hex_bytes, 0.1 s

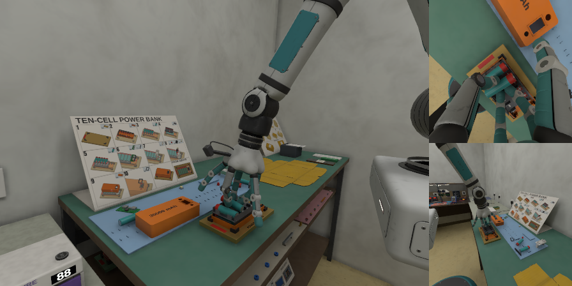R 56 236 518, -22 98 1, 65 14 74, 16, tips 0 -16 147, 89 -29 145, 9 13 147, -9 13 147, -97 -31 142. Base. Camera 305, 1 16 99, 100 -3 0

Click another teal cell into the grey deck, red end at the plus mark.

7FC7FE80D7F279A80BFDA800800800800800800800800800800800800800800800800800800
